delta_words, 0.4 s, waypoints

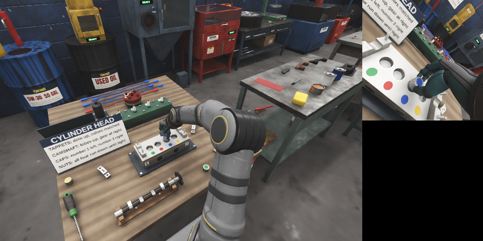R -71 592 582, 0 100 -1, -54 1 84, 20, tips 13 23 104, 21 56 105, 6 55 105. Base. Camera 696, 0 65 76, 100 0 0

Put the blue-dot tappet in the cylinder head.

R right 1 down 10 away 1 close 15t502524491i497486495m499488495 B500500500
